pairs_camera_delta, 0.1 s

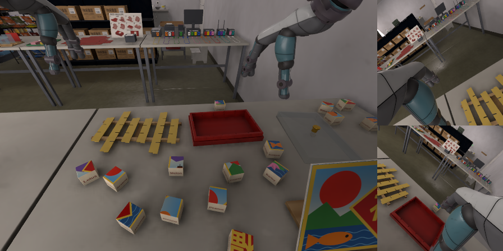R 202 -122 422, 0 77 63, -33 -60 73, 119, tips 21 -14 152, 30 130 154, 6 130 155. L -351 -191 456, -3 78 62, 11 62 -78, 119, tips 22 14 152, 30 -130 154, 6 -130 154. Base. Camera 429, 0 -77 -63

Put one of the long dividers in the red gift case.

R: position x=+0 y=+0 z=+0 index index_x=+0 index_y=+0 index_z=+0 middle middle_x=+0 middle_y=+0 middle_z=+0 | L: position x=+53 y=+14 z=+23 rotation rx=-0.5 ry=+10.1 rz=+8.9 | base forward=+0 left=+0 turn_left=+0.0
